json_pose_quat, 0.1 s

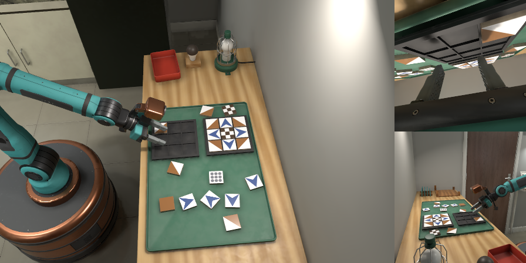R 669 -56 921, 80 -3 -60, 3 100 0, 57. Camera 843 -811 1935, -3 61 -80, 100 1 -3
{"arm": {"position": [0.669, -0.056, 0.921], "rotation": [0.448, 0.012, 0.894, -0.009], "gripper": 0.057}}

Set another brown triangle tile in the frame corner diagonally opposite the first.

{"arm": {"position": [0.693, -0.114, 0.919], "rotation": [0.443, 0.063, 0.894, -0.035]}}
